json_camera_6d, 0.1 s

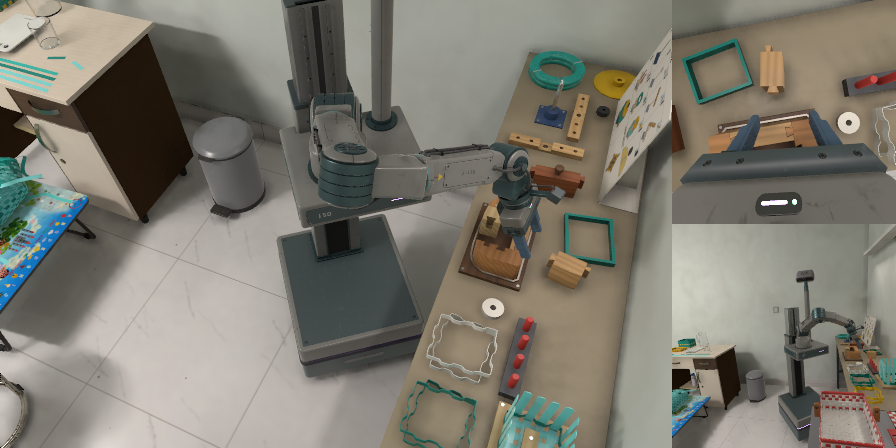R 431 35 1196, 43 71 56, -49 70 -52, 70. Base. Camera 1104, -6 -61 -79
{"arm": {"position": [0.431, 0.035, 1.196], "rotation": [0.762, 0.056, -0.645, -0.488, 0.705, -0.515], "gripper": 0.070}, "base": [0.000, 0.000, 0.000]}

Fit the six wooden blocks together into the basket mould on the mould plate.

{"arm": {"position": [0.455, 0.036, 1.195], "rotation": [0.664, -0.044, -0.747, -0.518, 0.693, -0.501], "gripper": 0.070}, "base": [0.000, 0.000, 0.000]}
